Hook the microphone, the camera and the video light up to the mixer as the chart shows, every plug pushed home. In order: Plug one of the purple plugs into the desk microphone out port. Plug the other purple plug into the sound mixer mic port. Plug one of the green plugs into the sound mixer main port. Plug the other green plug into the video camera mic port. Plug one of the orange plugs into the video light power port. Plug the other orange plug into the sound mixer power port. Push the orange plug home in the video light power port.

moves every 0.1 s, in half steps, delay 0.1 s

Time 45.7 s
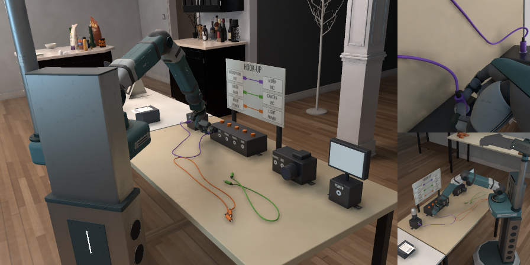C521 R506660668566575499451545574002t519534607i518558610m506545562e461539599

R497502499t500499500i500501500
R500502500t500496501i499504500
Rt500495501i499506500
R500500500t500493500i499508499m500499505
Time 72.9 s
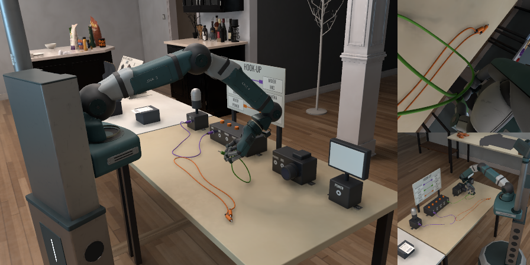C521 R515639555416544533484537409002t518535607i519557608m507546562e496547539

R505498496535478496500
R507498495547468493500
R508496494553460492500i501494497
R508496494555456492500t500507497i501493496
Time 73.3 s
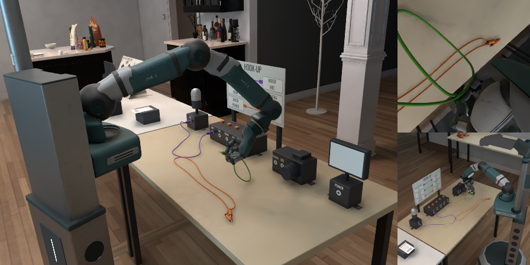C521 R516639555413539529498558418002t518535607i519557608m507546562e495543537

R508496494554450490500t500508496i501492496
R509496496551448487500t500509496i501491495
R510496498548446486500t501510495i502490494
R510496498546442485500t501511494i502489493
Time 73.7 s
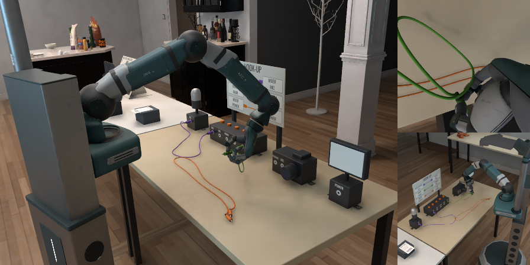C521 R518638553408537512527583451002t518535607i519557609m507546562e493535535

R513496499543440484500
R515496500539440483500
R515496500536438482500
R514496498533436481500
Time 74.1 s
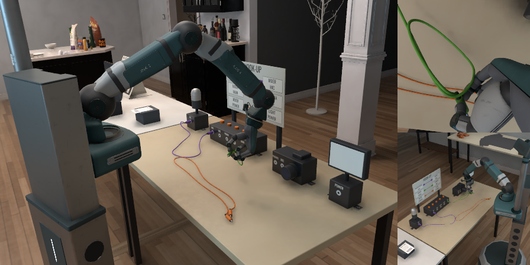C521 R521638552413547485548587496002t518535607i518557609m507546562e490529535

R513496499531434480500
R513496501526434480500
R517498504524434479500
R520502507521432478500
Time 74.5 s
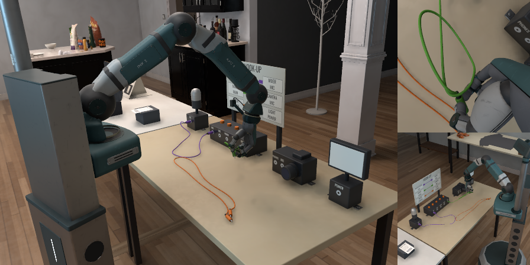C521 R525638551434564460551576539002t519535607i518557608m507546562e485522534

R525504513517430478500
R529506518515430478500t500510495i502490494
R532508519510430478500t500511494i502489494
R533510521509430476500
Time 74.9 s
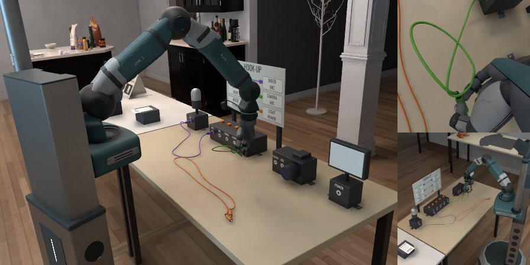C521 R531639553470578445534562571002t519535607i518557608m507546562e482518536

R533510521507430475500
R533512521504430474500
R535514522500430474500
R538518523497430473500
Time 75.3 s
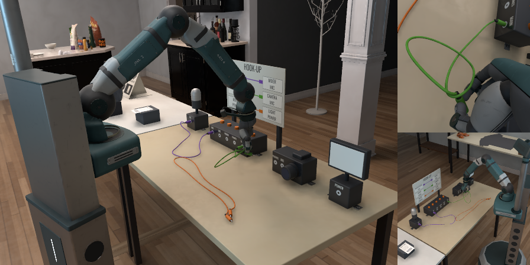C521 R540642557514582445504555583002t518535607i518557609m507546562e480517537

R544522527494430472500
R547526528493432473500
R547528528490436472500
R542526526490442472500
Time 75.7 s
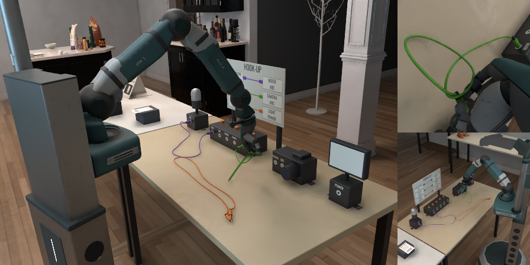C521 R551646563554574460474560575002t518535607i518557609m507546562e482521540

R530518520491456478500
R521512513494470485500
R509506507497486493500t500510495i502490494
Rt500506497i501493496
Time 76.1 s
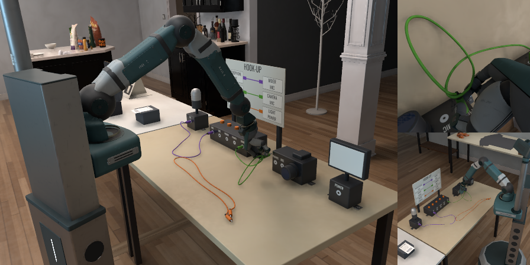C521 R559650568576561478461570560002t518535607i518557609m507546562e484525542

Ri501494497
R500498500500500500500t500505497
R502500499
R506508493
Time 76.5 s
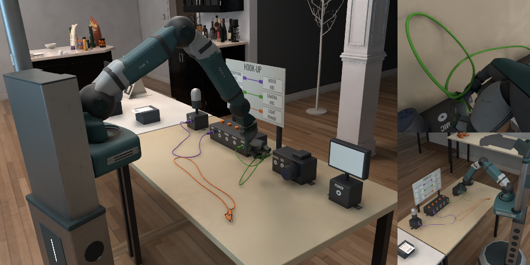C521 R559650568577561479461571559002t518535607i518557609m507546562e485526542

R510518487499502503500
R517530478498506505500
R522538471497508508500
R525536472497506508500
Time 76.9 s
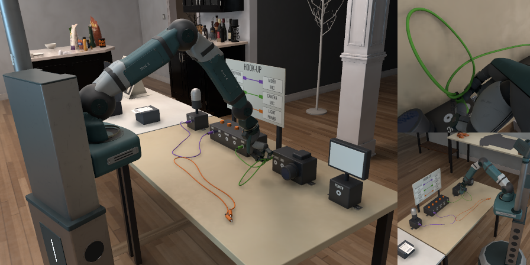C521 R561653566575562477460570559002t518534607i518557609m507546562e487529541

R524530481498504505500
R523518492499502503500
R519506503
R516500506
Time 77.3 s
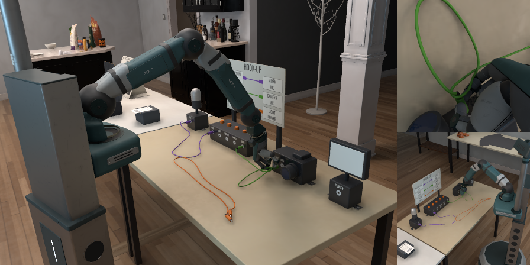C521 R566660562571564473460570559002t518534607i518557609m507546562e491536540

R509500507500500500500
R506500504
Rt500507497i501493496
Rt500508497i502492496
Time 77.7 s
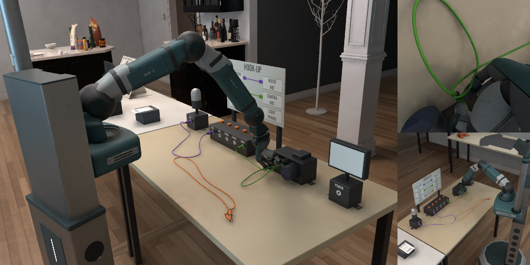C521 R568660563571565473459570559002t518534606i518557609m507546562e492538541

Rt500509496i502491495
Rt500510495i502490494
hold
Rt501513493i503487492m500499501
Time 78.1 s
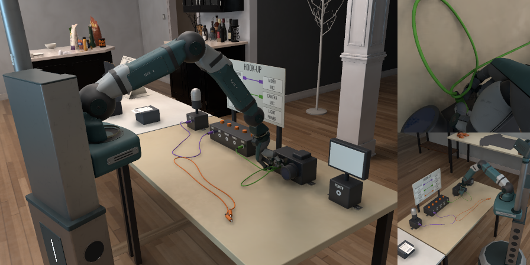C521 R568660563571564473460570559002t518535607i519557609m507546562e492538541

R504498500t502520488i504481487
R505496502t502522486i505479485
R508496503t502522485
R508498503
